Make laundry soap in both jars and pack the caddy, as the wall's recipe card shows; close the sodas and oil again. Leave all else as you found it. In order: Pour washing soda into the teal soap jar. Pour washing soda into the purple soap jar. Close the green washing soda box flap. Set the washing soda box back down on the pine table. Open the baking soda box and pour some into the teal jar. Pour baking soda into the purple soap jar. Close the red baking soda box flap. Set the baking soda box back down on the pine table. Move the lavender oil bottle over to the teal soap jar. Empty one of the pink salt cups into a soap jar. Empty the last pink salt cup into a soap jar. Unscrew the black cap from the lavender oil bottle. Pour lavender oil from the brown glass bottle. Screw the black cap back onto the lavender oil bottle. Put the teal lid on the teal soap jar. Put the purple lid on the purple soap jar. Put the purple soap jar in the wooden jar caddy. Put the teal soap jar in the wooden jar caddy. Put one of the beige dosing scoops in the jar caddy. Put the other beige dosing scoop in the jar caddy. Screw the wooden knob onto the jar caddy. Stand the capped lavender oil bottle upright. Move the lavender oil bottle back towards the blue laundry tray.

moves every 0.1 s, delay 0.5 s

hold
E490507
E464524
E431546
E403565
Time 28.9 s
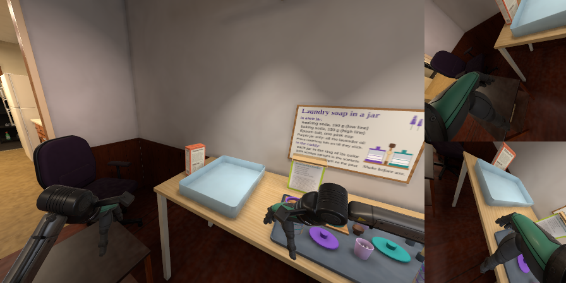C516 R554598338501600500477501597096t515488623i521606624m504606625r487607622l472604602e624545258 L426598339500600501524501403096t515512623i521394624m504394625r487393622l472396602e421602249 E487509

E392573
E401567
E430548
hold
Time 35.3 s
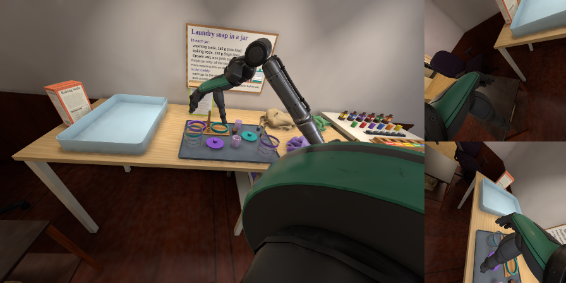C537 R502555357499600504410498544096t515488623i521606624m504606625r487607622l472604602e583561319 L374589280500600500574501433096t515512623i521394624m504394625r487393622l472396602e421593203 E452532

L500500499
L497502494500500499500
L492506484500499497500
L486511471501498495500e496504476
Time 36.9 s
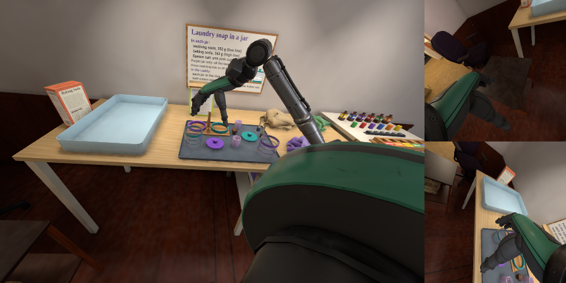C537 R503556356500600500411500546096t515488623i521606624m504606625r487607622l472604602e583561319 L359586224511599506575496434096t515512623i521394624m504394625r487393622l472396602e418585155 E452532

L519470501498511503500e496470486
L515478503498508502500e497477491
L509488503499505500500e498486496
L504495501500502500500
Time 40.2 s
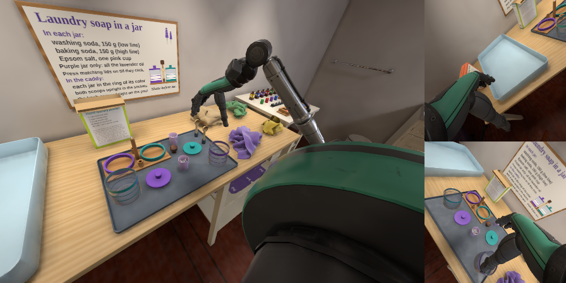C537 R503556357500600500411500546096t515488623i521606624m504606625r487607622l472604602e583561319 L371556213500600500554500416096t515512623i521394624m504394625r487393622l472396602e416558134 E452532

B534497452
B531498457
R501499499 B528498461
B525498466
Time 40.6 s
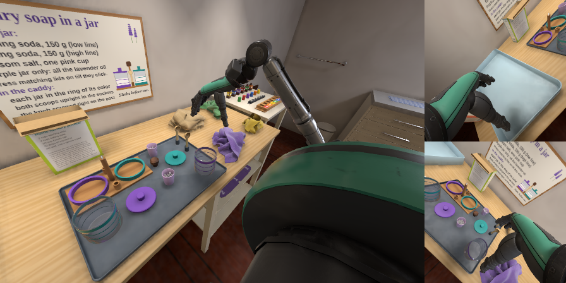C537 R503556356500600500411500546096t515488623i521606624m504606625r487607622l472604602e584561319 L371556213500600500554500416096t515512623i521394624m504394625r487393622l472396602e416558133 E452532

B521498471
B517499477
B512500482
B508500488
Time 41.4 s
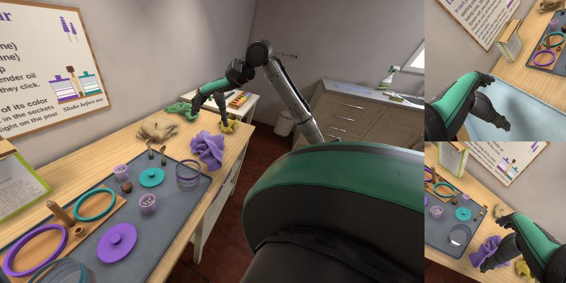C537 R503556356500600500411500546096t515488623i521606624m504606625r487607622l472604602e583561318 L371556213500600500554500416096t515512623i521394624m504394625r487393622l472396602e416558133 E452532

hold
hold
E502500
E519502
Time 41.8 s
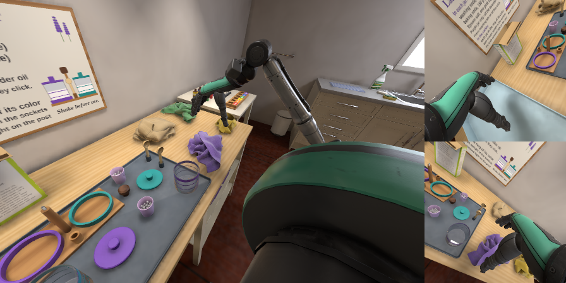C537 R503556356500600500411500546096t515488623i521606624m504606625r487607622l472604602e583561319 L371556213500600500554500416096t515512623i521394624m504394625r487393622l472396602e416558133 E452532

E549505
E584508
E613511
E630513
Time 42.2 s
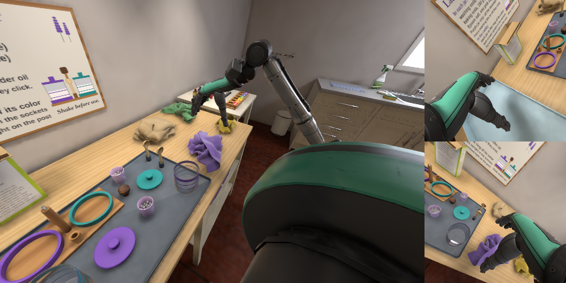C537 R503556356500600500411500546096t515488623i521606624m504606625r487607622l472604602e583561319 L371556213500600500554500416096t515512623i521394624m504394625r487393622l472396602e416558134 E452532

E630513
E615511
E586508
hold
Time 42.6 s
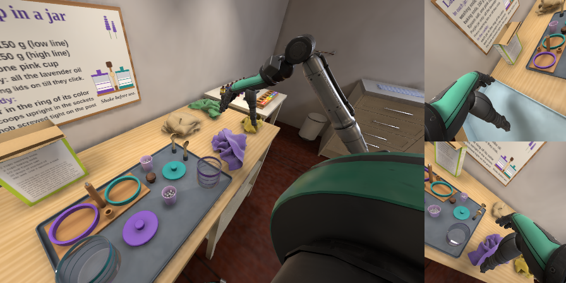C540 R540555350500600500429500570096t515488623i521606624m504606625r487607622l472604602e606560291 L372555251500600500527500404096t515512623i521394624m504394625r487393622l472396602e392557162 E469534

hold
hold
hold
hold
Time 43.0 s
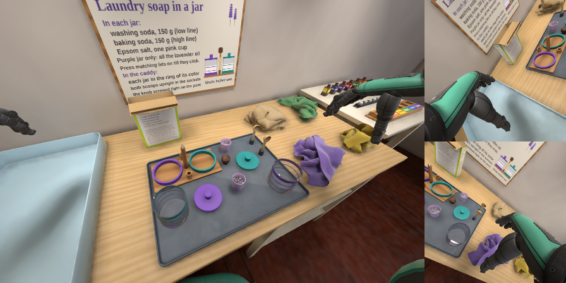C544 R595553315500600500472500596096t515488623i521606624m504606625r487607622l472604602e624558231 L400553311500600500477500403096t515512623i521394624m504394625r487393622l472396602e374555223 E498537

hold
hold
L503504507500498496500t500497501i500503501m500504500r500504500l500503502
L506509516501495490500t500491501i500509501m500509500r500510500l500507504
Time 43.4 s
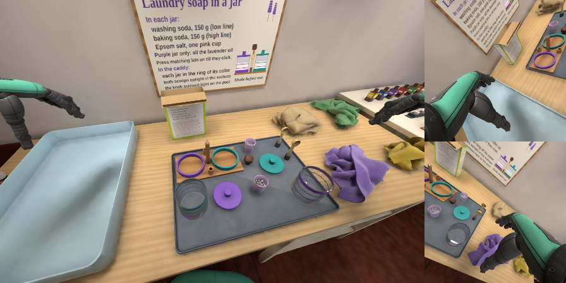C544 R602553308500600500479500598096t515488623i521606624m504606625r487607622l472604602e624558222 L407553318500600500469500405096t515512623i521394624m504394625r487393622l472396602e374555233 E503537

L511515528502492483500t500496501i500502501m500501500r500506500l500504502
L515521538502489477500t500483503i500508502m500505500r500506500l500504502
L517525544503487474500t500497500i500504500m500504500
L518527545503486472500t500490501i500506501m500504500r500502500
L519527546503486472500t501480500i500507500m500505500
L520527546502486473500t500504499i500492498m500501500
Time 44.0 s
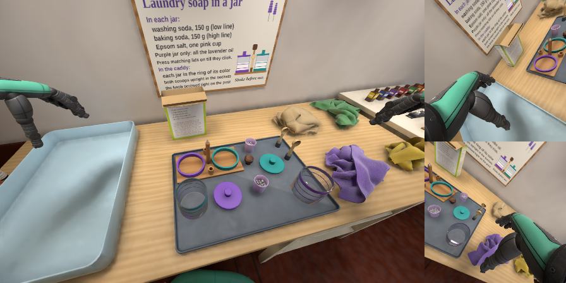C544 R602553308500600500479500598096t515488623i521606624m504606625r487607622l472604602e624558222 L410556323510599501474504404091t515506624i521401626m504400625r488400622l472400605e375556234 E503537

L520528547501488475500i500489497
L520528547500491478500
L521528548499493480500
L523528548498493481500
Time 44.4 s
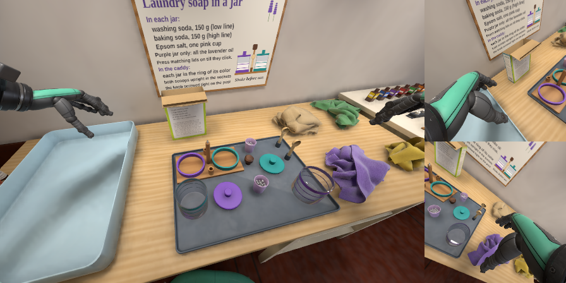C544 R602553308500600500479500598096t515488623i521606624m504606625r487607622l472604602e624558222 L419566342547588509495513401075t515496626i521409628m504403625r488404622l472404606e376557238 E503537

L523527546498493482500
L521525542498494484500t500488501i500497499m500503500
L517520532499496488500t500500499i500493498m499500500
L512513521499497492500t500503499i500496498m500499500
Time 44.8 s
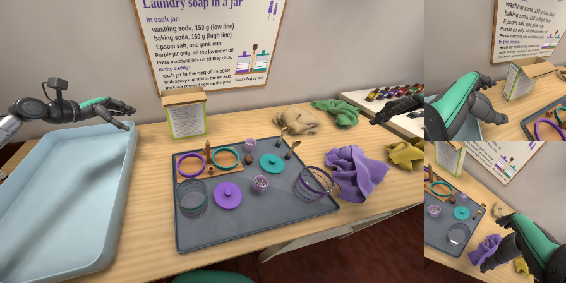C544 R602553308500600500479500598096t515488623i521606624m504606625r487607622l472604602e624558222 L429577363572567517514510401082t515501625i521405627m504404625r488404622l472404607e384569251 E503537

L506506510500498496500i501496498
Lt500503500
L499500500500499500500
Li500496498
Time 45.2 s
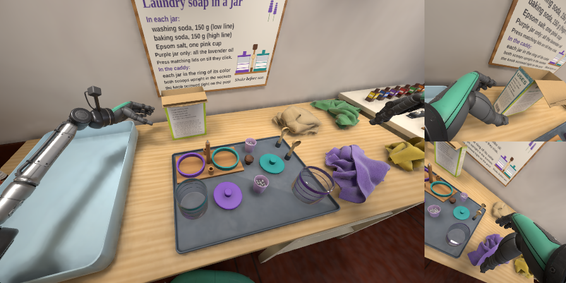C544 R602553308500600500479500598096t515488623i521606624m504606625r487607622l472604602e624558222 L438587382586547521523502403076t515497625i520405627m504405625r488404622l472404607e399579265 E503537

L500500500t500495501i500493498m500501500
L501500500t500497500m500502500r500502500l500502501
L505499500t500496500i500499498m500505500r500505500l500504502
L510499499t500497500i500505499m500505500r500505500
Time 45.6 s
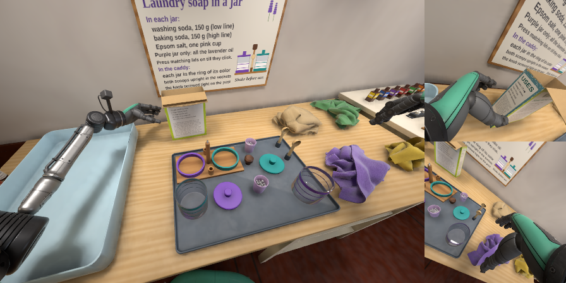C544 R602553308500600500479500598096t515488623i521606624m504606625r487607622l472604602e624558222 L441589386588543522525500403083t515502624i521405627m504404625r488404622l472404607e402580267 E503537

L518499500500500499500i500507499m500504500r500504500
L526500502t500494500i500499500
L530502504t501481499i500504501m500505499
L530503506t500501500i500501500m500501500
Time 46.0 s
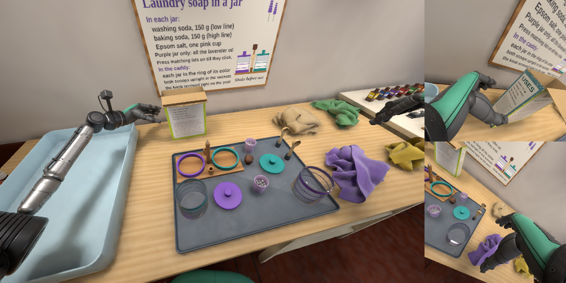C544 R602553308500600500479500598096t515488623i521606624m504606625r487607622l472604602e624558222 L441589386588543523525500403081t515499625i521402627m504405625r488405622l472405607e402580267 E503537

L526503506t500493500i500508500m500503500
L521502505t499510500i500501499m500498501
L514502503t500506499m500498500
L508501502
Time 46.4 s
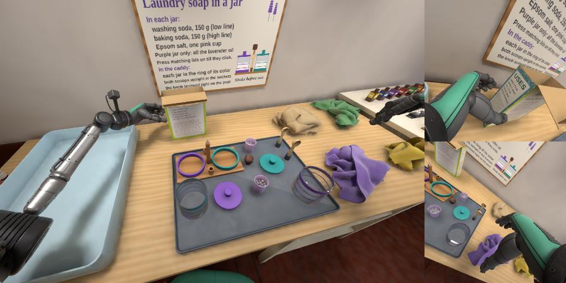C544 R602553308500600500479500598096t515488623i521606624m504606625r487607622l472604602e624558222 L450589386588542523525500403071t515494625i521406626m504410625r488409622l472408608e405581268 E503537

Lt500502500
hold
hold
hold
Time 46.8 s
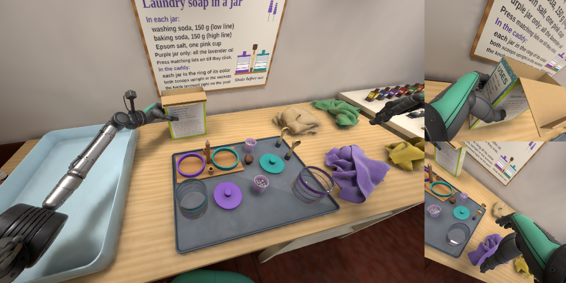C544 R602553308500600500479500598096t515488623i521606624m504606625r487607622l472604602e624558222 L460591389588542523525500403065t515492625i521411626m504412625r488410622l472408608e409582271 E503537

Lt500498500i500503500m500503500r500503500l500505501
Lt500496500i500505500m500505500r500505500l500507501
Li500505500m500505500r500505500l500506501
Lt500496500i500505500m500505500r500505500l500505500
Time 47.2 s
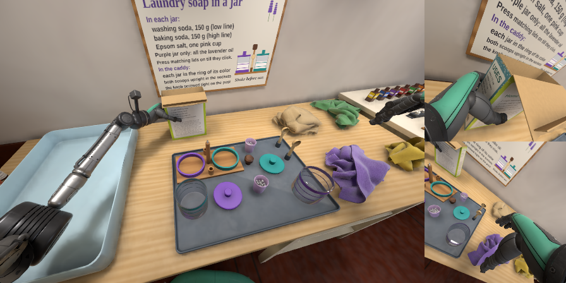C544 R602553308500600500479500598096t515488623i521606624m504606625r487607622l472604602e624558222 L462591389588542523525500403071t515496625i521410625m504410625r488410622l472408608e410582271 E503537

Lt500497500i500505500m500505500r500505500l500505500
Lt500497500i500505500m500505500r500505500
Lt500496500i500505500m500505500r500505500l500504500
Lt500496500i500499500m500505500r500505500l500505500
Lt500496500m500499500r499500500l501500500
Lt500494500i500503500m500501500r500501500l501500500
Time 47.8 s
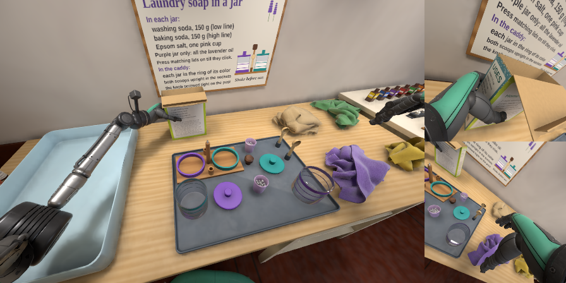C544 R602553308500600500479500598096t515488623i521606624m504606625r487607622l472604602e624558222 L462591389588542523525500403060t515492625i521417625m504417625r488416622l472417609e410582271 E503537

Lt501482498i500511499m500504499r500502500
Lt502472494i500516497m500508498r500504499l500501500
Lt502470493i500515497m500508498r500504499
Lt502469493i500517497m500510498r500505499l500502500
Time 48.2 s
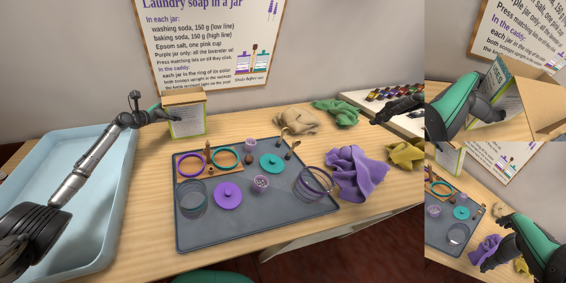C544 R602553308500600500479500598096t515488623i521606624m504606625r487607622l472604602e624558221 L462591389588542523525500403054t515489625i521420625m504421625r488421622l472422609e410582271 E503537

Lm500510498
Ll500502500
Li499516497
L500498501
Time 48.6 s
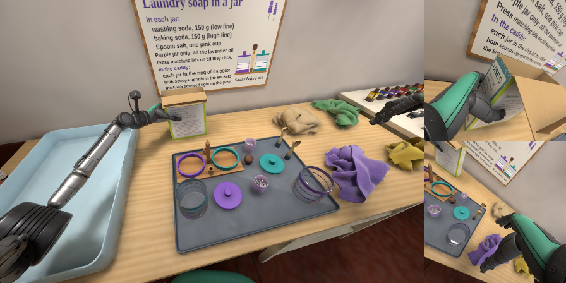C544 R602553308500600500479500598096t515488623i521606624m504606625r487607622l472604602e624558222 L462591389588542523525500403049t515486624i521422625m504421625r487421621l473421609e410582271 E503537

L500490501
L500480500
L500468500
L499461499
L499459499
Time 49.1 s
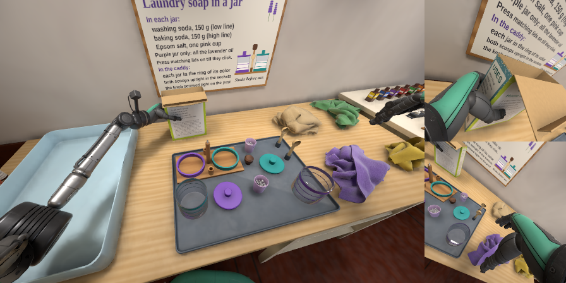C544 R602553308500600500479500598096t515488623i521606624m504606625r487607622l472604602e624558222 L462591389588542523525500403049t516486625i521423625m504422625r487422621l473422609e410582271 E503537

L500461499
L501467499
L500475500t505469492l500502500
L500485499
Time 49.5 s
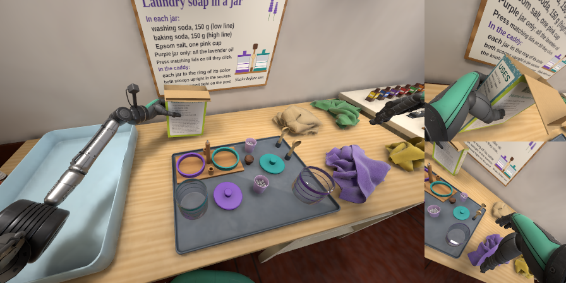C545 R602553308500600500479500598096t515488623i521606624m504606625r487607622l472604602e624558221 L462583389588542523525499403049t513486624i520423625m503422625r487422621l473422609e408579272 E503537

hold
hold
Lt506469493l499502500
hold
